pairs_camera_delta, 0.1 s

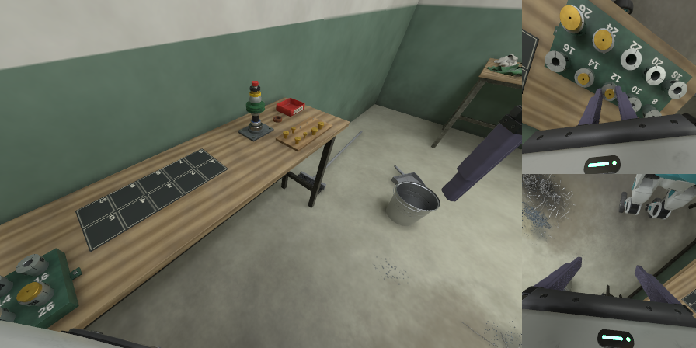R 361 35 284, 0 72 70, -98 -14 15, 128. L -657 272 389, 0 72 70, -10 69 -71, 32. Base. Camera 549, 0 -72 -70

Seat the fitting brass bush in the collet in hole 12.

L: position x=+0 y=-1 z=-1 rotation rx=+0.0 ry=+0.0 rz=-0.1 | base forward=+0 left=+0 turn_left=+0.0
